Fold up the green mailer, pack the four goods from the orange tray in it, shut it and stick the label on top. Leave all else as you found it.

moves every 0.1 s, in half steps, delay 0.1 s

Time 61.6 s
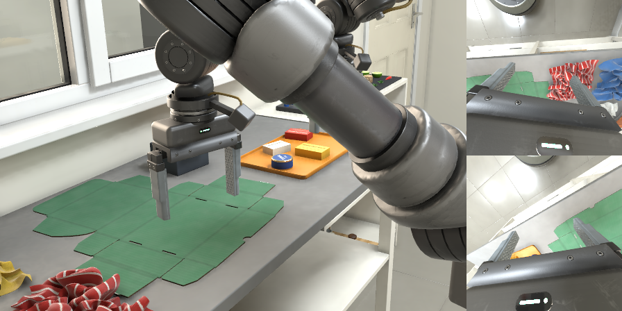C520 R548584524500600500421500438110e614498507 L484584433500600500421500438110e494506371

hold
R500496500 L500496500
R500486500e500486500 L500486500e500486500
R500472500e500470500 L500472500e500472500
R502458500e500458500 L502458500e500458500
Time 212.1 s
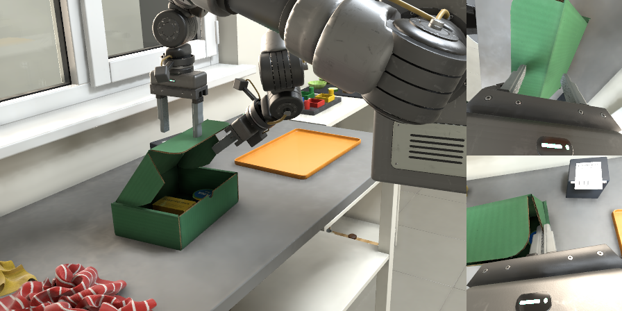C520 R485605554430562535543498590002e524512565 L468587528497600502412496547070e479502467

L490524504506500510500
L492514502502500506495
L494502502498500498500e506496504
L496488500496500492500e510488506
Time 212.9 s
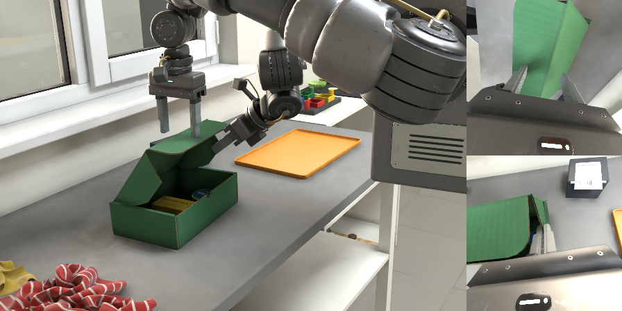C520 R485605554431563535543497590002e524511565 L468586528500600500412500548066e481501469

L504480498496500492500
L502492500
hold
hold
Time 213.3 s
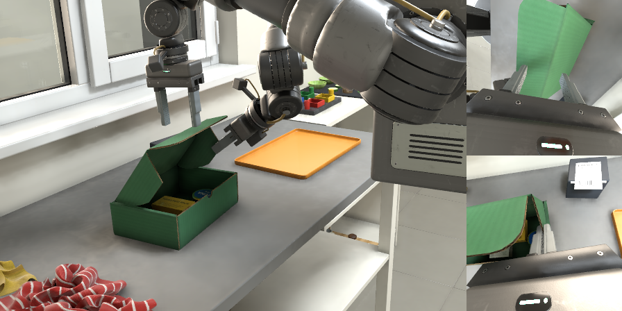C520 R485605554431563535543497590002e525511565 L469582528506600497412507548066e483499471

hold
R498500498500502500520
R498500498500504500500
R498500498
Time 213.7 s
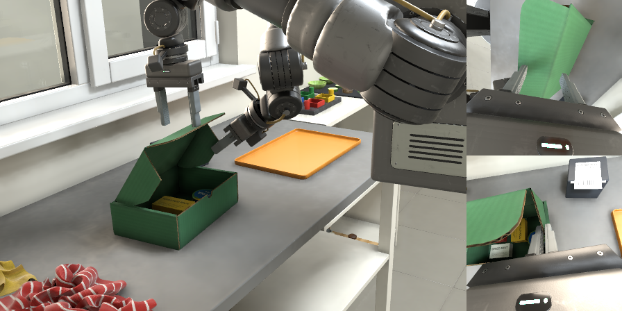C520 R485605554431563536544497590013e524511564 L469582528506600497412507548066e483499471

R500498498498502498500
R510486494498498492500
R522474493494498488500
R532474501482498489500
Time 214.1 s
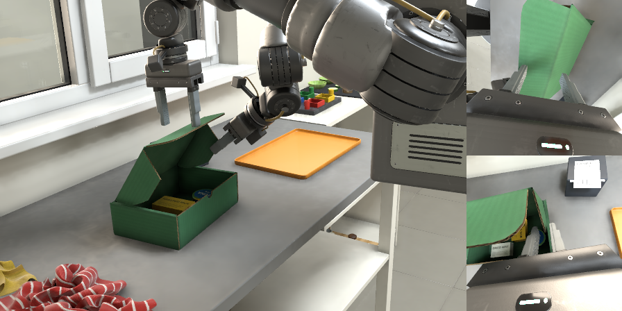C520 R486603553433566535544497590022e525510564 L469582528506600497412507548066e483499471

R534484513468500495513
R531496523458502500500
R527506527454500504500
R517508519470480507500
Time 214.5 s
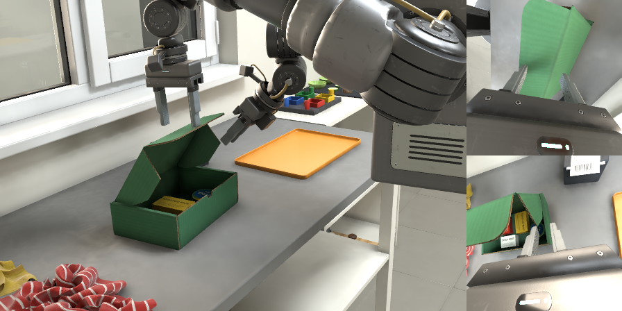C520 R492600556435574520545516588032e538506585 L469582528506600497412507548066e483499471

R508506506492456510500
R504504498506442512500e632590601
R504504496510438512500 L500500498500500500500
R504504496510436512500
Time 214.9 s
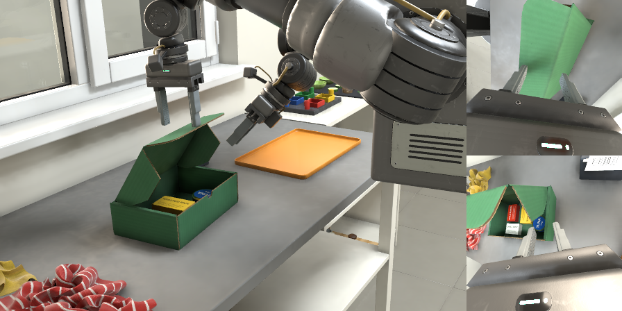C520 R494602557430571495516523596035e564523612 L469582528506600497412507548066e483499471

R506508496508434512500
R506510494508436512500
R508512494508436512500e544518514
R508512492508436512500
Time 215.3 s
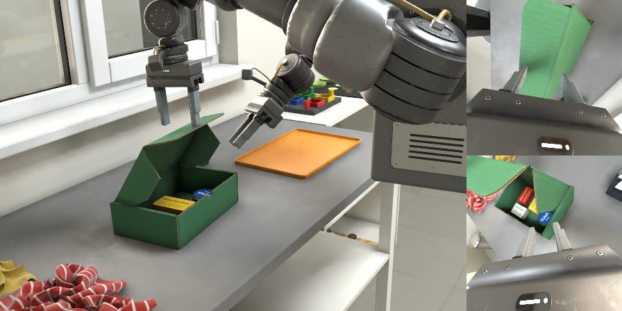C520 R495603556433566467470516594035e582533620 L469582528506600497412507548066e483499471

R508512494508436512500
R510512492510436510500
R510512492510436510500
R506518488508442510500
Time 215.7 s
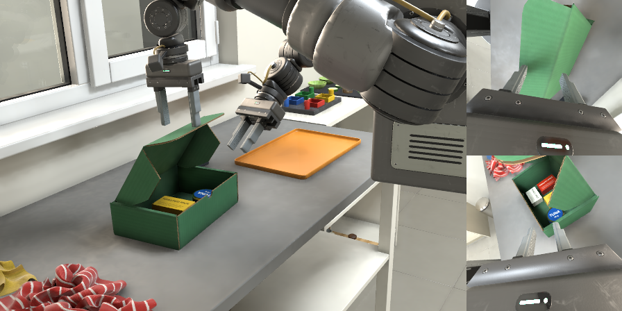C520 R497606555448564444430506572035e585535621 L469582528506600497412507548066e483499471

R505524486506450508500
R495534474504468504500e449506484
R483540463
R480542457
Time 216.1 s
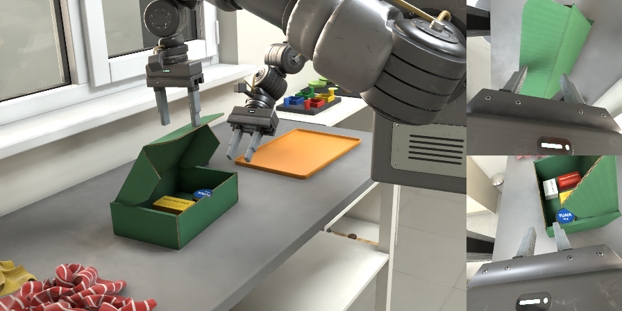C520 R497612551464564433412501548035e576535618 L469582528506600497412507548066e483499471

R481536461500500500500
R483530467
R483528471500500500465
R489520480
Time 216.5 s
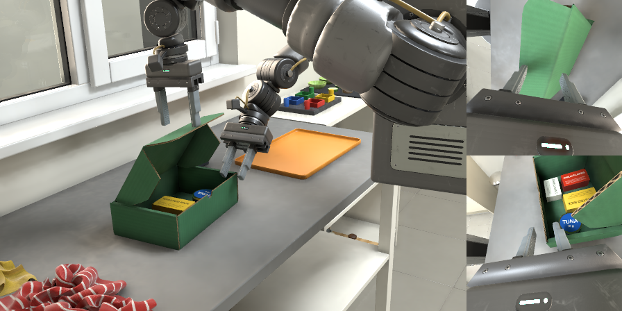C520 R493619543464564432412501548035e568540615 L469582528506600497412507548066e483499471

hold
hold
hold
hold
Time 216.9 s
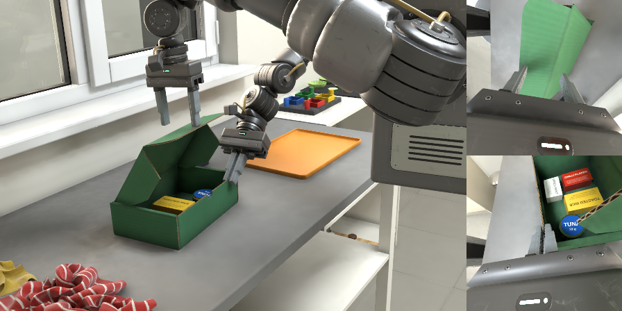C520 R492621541464564432412501548003e566542613 L469582528506600497412507548066e483499471

hold
hold
L500508500
L500516498
L500520498
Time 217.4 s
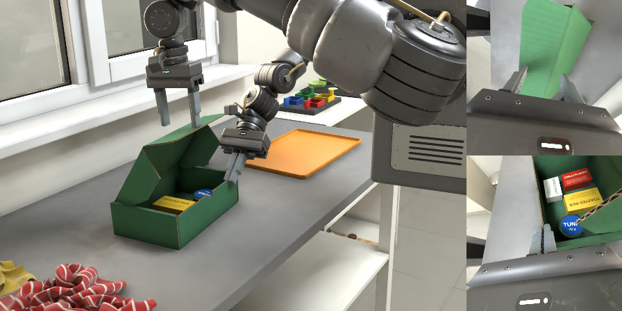C520 R492621541464564433412500548003e566542613 L469583528506600497412507548066e483500471

L502522498500500500496
L504524496
L506524496500500500497
R500498500500500500500 L504526496
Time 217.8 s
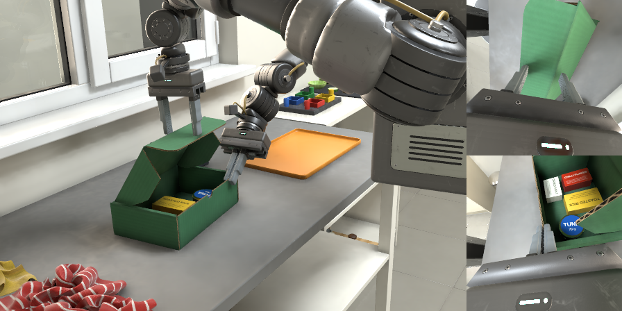C520 R492621541464564433412500548003e566542613 L470587527507600497412507548062e482502471

L502526498500500502500
L498526500504500508500
L496522500507500516496
L496520502511500520500
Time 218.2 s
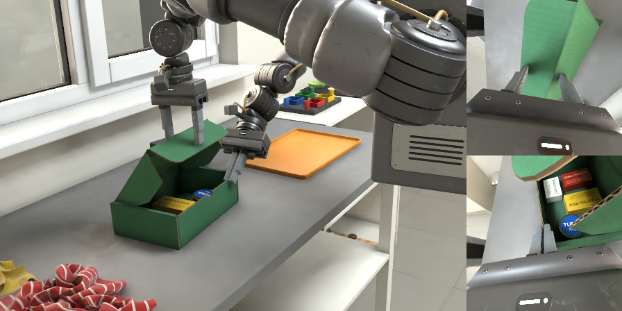C520 R492621541464564433412500548003e566542613 L470592527503600498412504548060e480505470

L494520502511500520496
L494520504511500520500
L494520504511500520495
L492518504511502520500
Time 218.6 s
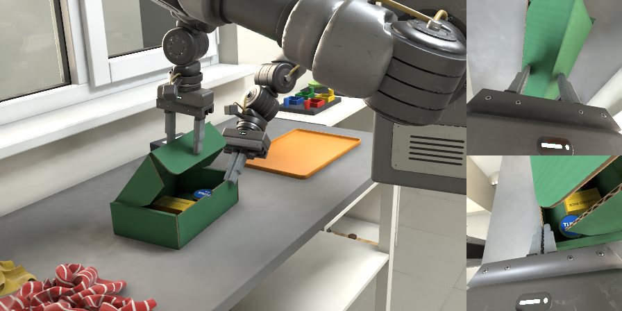C520 R492621541464564433412500548003e566542613 L470595527489599506413488547053e477505466

L492518504509502518493
L492518504509500518495
L494518504509500518500e498502500
R502500500 L494514502508500512500
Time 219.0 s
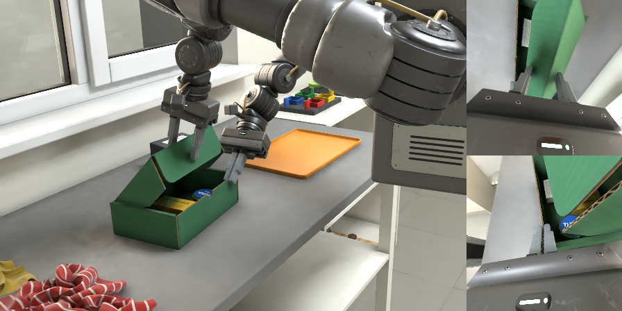C520 R492620541463564433412500548003e566542613 L469598528476596513415473546047e476506464

hold
hold
hold
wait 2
L496510500504500508494
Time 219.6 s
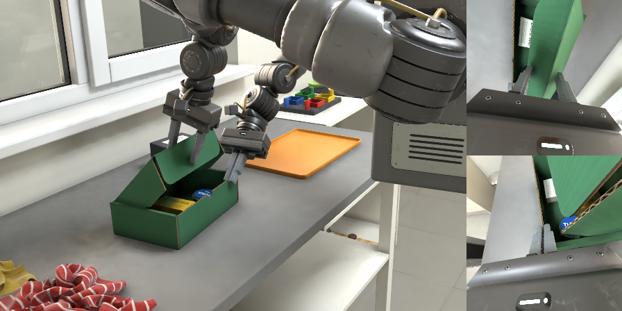C520 R492621541463564433412500548003e566542613 L468599528473595515416470546048e475506464

L496518500507500516500
L502524498511500520500
L508530494513500525500
L510532492513500527500
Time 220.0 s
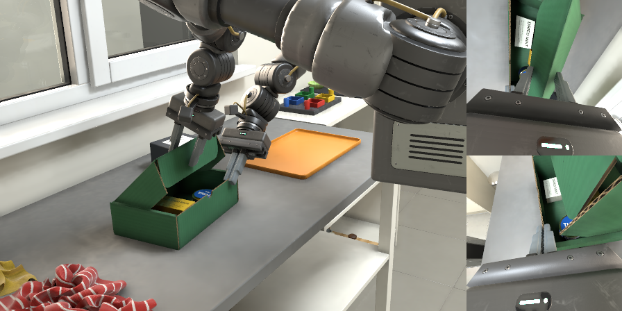C520 R492621541463564433412500548003e566542613 L468601528465592519419460544043e475507465

L510534492513500525500
L508532494511500520500e517522531
L506532496509500518503
L504532498505500514500
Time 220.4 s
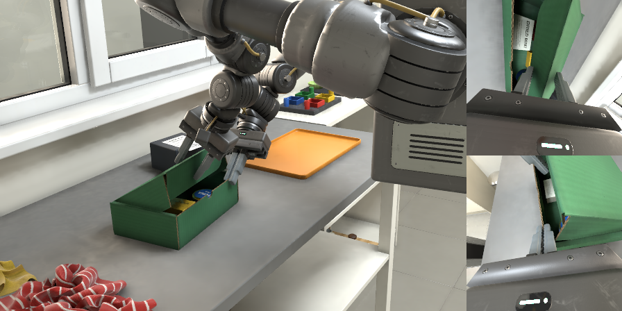C520 R492621541463564433412500548003e566542613 L471607527450582527428443539043e478511470

L504532498504500508500
L500520498502500504500
hold
L498504500500500500500
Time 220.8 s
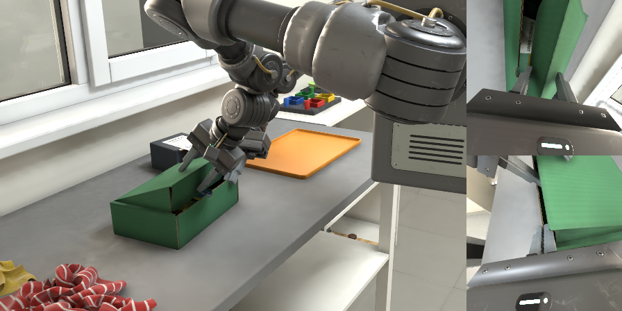C520 R492621541463564433412500548003e566542613 L472612526444577530432436537048e480516474

hold
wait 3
R500498498500500500515
hold
hold
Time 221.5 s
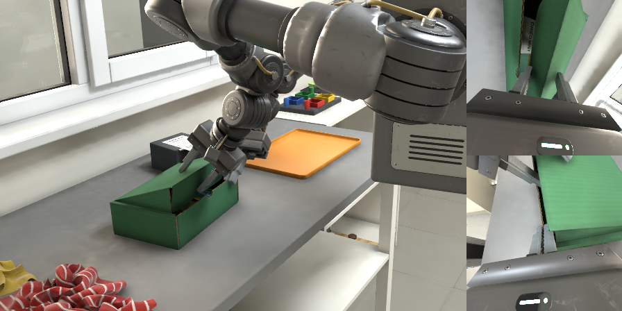C520 R492621541463564433412500548003e566542613 L472612526444577531433436537048e480516474

R500500502
R498500502
hold
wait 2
R504492508
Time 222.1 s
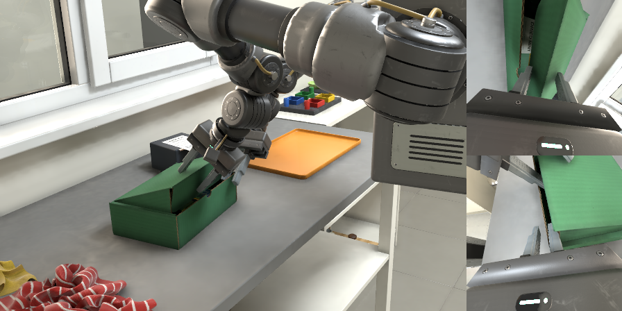C520 R492620541463564433412500548018e566542613 L472612526444577531432436537047e480516474

R511480520
R517468535500502498513
R520462543500506496500
R520466543502522492500 L500502498498500496505
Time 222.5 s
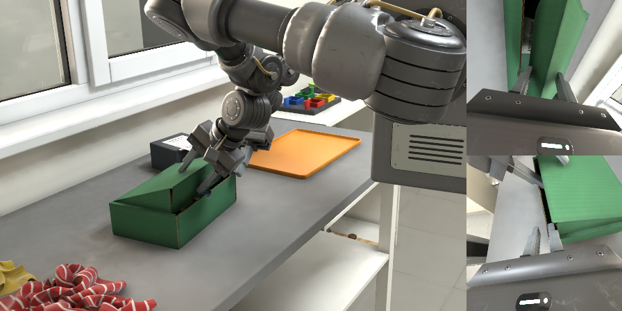C520 R494616546463565433413501549018e570540615 L472612526444577531432436537048e480516474

R517472539505544486500 L504504496494500490500
R511478538507560482500e543472516 L506504494489500482507
R510480540507566480500e530468509 L510502492485500473500e490496488
R512480540507568480500e518466505 L512500490483500467510e481492473
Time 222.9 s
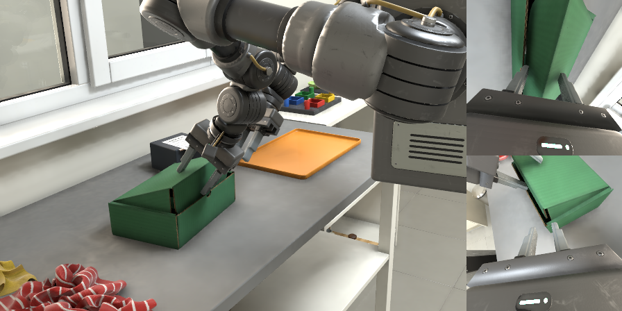C520 R498610555451571450434506574031e579534619 L473613526451583526427444540060e478515472

R514480541507568480500e504464500 L516502491481500465500e481492471
R514478541507568480500e482456491 L516502491481500465505
R516480541507566480500e465446483 L520506489481502465500
R514482541507566478500e449436474 L516510491481502465500
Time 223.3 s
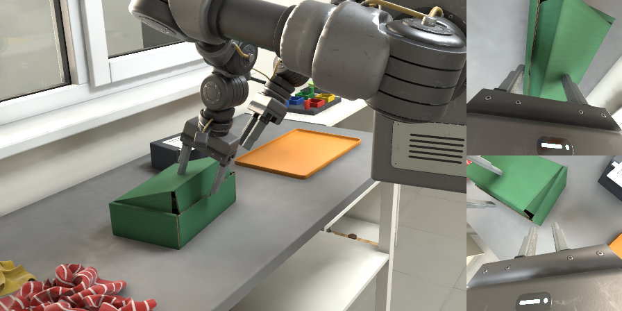C520 R501606563444580479477509597031e581527620 L476613524472595515417469545075e475514467

R513486538507568478500e429432461 L512510492483500469500
R509488538507568478500e418430449 L508512494487500475500
R507490538507568478500e414432439 L508514494491500484500
R501490534503566486500 L508516494
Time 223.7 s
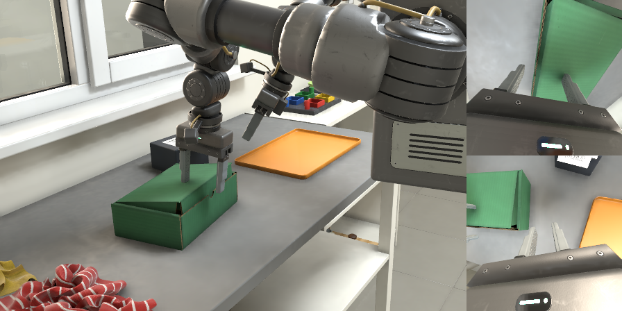C520 R503603572453588508525505597031e569514613 L478615523492600505413490548075e474516466

R495492530494562498500 L506516496498500498500
R489496528486558511500 L506516496
R481498527481556521500 L504516498
R475502525479556527500 L502516500
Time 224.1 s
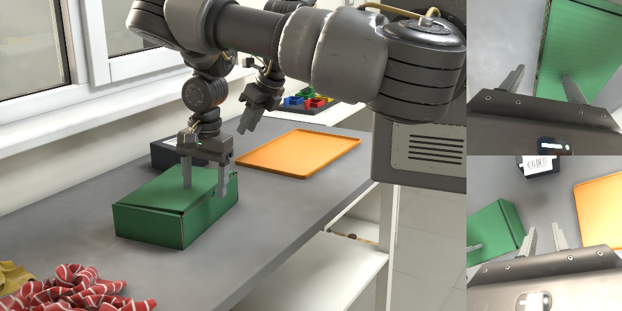C520 R502601578458588521563512577031e560508606 L480618522494600504413493548075e473518467

R469502523479556527500 L500514500
R467506521479556527500e492516500 L500512500
R463508521479554529500e486516495 L500510500
R463510523479554529500 L500498500
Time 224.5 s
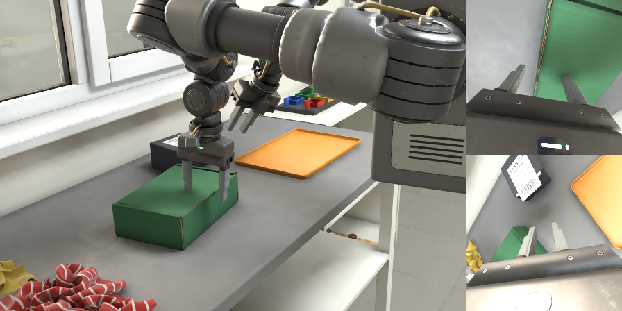C520 R495602583451583526583536543031e560512607 L480619522493600504413492548075e473520467

R461510525479554527500 L500478500
R461508523479554527500 L498460500498502498460
R463508523481556529500 L492452496498508500460
R465506521481556529500 L484458489498522504460
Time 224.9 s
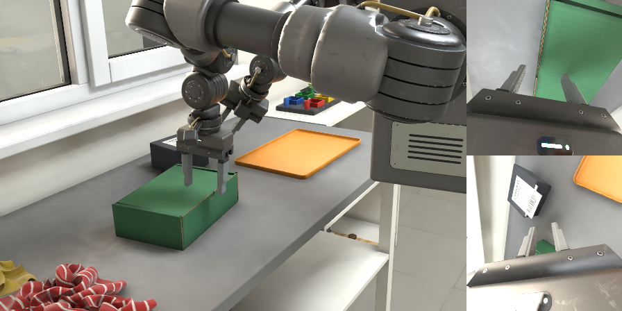C520 R487604588446577534583556503031e557517606 L479614522494600503413493549064e473517466

R465508521479554527500 L473470485496542506460
R465508523479554527500 L465478483496556508460
R467510525481554527500e469520479 L461484483494560510472e503464486
R473508517485540521500e475514481 L461484483494560510500e503464486
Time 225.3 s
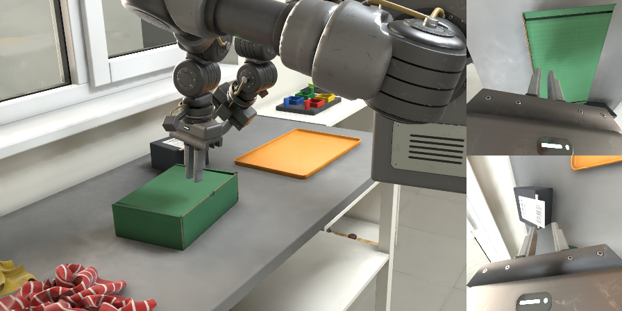C520 R480606592447572545563568464031e551522603 L474608519490599503433491573006e473511463

R488502508492520512500 L459484480494560510500e501470484
R500500500498506504500 L461484481496560510500e499472480
R502498498 L461482481494560510500
L461482481494560510500
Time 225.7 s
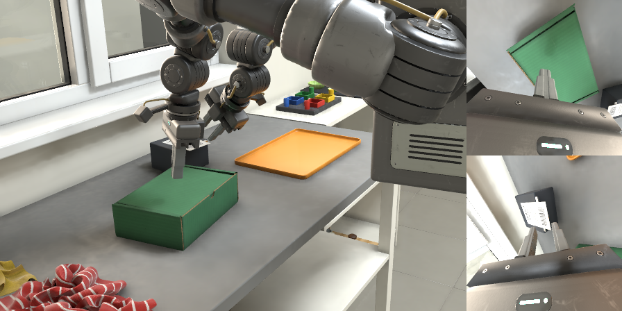C520 R478607594448571548552571452031e547524600 L465605515485599504470491595000e473504460

L461484481494562510500
L461484481496560508500e485492467
L461484481494560508500e483494463
L461484483494560510500e483496463
